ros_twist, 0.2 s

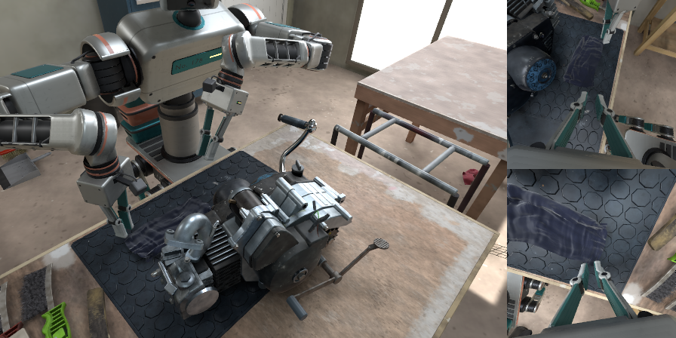R 525 -476 44, 0 0 -100, 52 -85 0, 15. L 518 -220 133, 6 -50 -86, -100 -9 -2, 20. Camera 1092 -624 654, -54 55 -64, 69 72 3

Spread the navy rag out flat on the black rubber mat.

right_twist: {linear: {x: -0.006, y: -0.002, z: -0.065}, angular: {x: -0.01, y: 0.00, z: 0.10}}
right_gripper: {position: 0.015}
left_twist: {linear: {x: 0.000, y: 0.000, z: 0.000}, angular: {x: 0.00, y: 0.00, z: 0.00}}
left_gripper: {position: 0.020}
